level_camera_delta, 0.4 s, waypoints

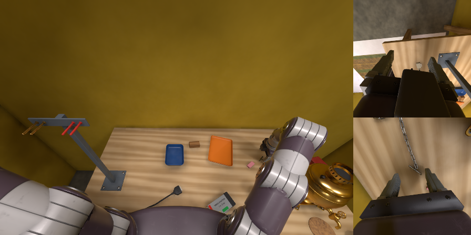R 535 733 434, 14 98 14, -11 16 -98, 66. L -496 620 108, 0 100 0, 29 0 96, 94. Base. Camera 1567, 0 70 72, 100 0 0

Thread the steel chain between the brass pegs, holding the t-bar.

R500512501493566519500 L500500501500500500500 B500500500
